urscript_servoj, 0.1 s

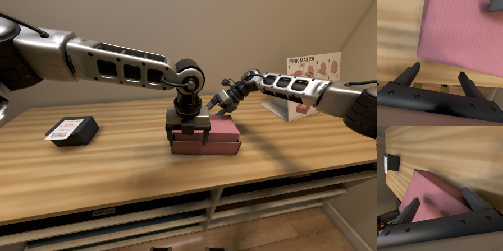R joints 91 31 -99 64 -45 63 -12, 568 -85 83, 0 68 -74, 53 -63 -57, 105. L joints 110 14 -106 99 -75 77 81, 402 3 100, 4 1 -100, 0 -100 -1, 95. Torso joints 319. Base. Head 0 40. Camera 125 0 402, 76 0 -65, 0 -100 0
servoj([1.5861, 0.5475, -1.7340, 1.1120, -0.7923, 1.0995, -0.2167]) # right
rq_move(12) # right
servoj([1.9138, 0.2466, -1.8428, 1.7279, -1.3015, 1.3455, 1.4128]) # left
rq_move(35) # left
set_torso([0.319])
set_base([0.000, 0.000, 0.0000])
set_head([0.0005, 0.7012])

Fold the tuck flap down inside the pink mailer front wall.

servoj([1.6559, 0.5772, -1.7513, 1.1348, -0.7818, 1.1408, -0.1821]) # right
servoj([1.9852, 0.4439, -1.8570, 1.8191, -1.2746, 1.3831, 1.2847]) # left
rq_move(128) # left
set_torso([0.318])
